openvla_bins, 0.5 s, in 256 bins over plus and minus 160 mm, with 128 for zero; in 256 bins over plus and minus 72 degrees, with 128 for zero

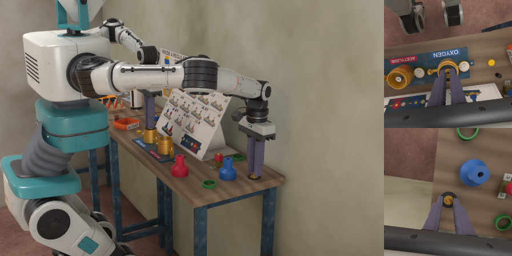R 198 133 1497, 0 95 32, -48 -28 83, 24. L -156 -15 1772, 0 95 32, -48 -28 83, 9. Base. Camera 629, 0 -95 -32

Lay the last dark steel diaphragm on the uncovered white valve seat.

128 132 129 128 128 128 16 128 131 129 128 128 128 13 128 128 128
